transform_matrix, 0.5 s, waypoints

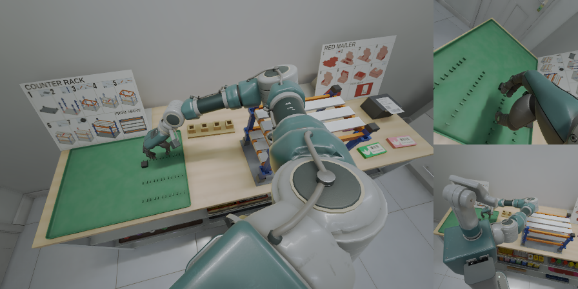R 523 -103 958, 0 1 -100, 46 89 1, 38, tips 15 20 124, 24 73 125, 7 74 125, -10 40 66, -22 39 59. Base. Head -41 57. Camera 107 -51 1567, 41 -36 -84, -66 -76 0
matrix: -0.888 0.460 -0.004 0.523 0.460 0.888 0.011 -0.103 0.009 0.008 -1.000 0.958; gripper: 0.038; thumb: 0.015 0.020 0.124; index: 0.024 0.073 0.125; middle: 0.007 0.074 0.125; ring: -0.010 0.040 0.066; little: -0.022 0.039 0.059
base: 0.000 0.000 0.000
head: -0.715 0.992

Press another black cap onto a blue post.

matrix: -0.884 0.467 0.001 0.588 0.467 0.884 0.007 -0.028 0.002 0.006 -1.000 0.898; index: 0.023 0.073 0.125; little: -0.021 0.039 0.059
head: -0.712 0.992
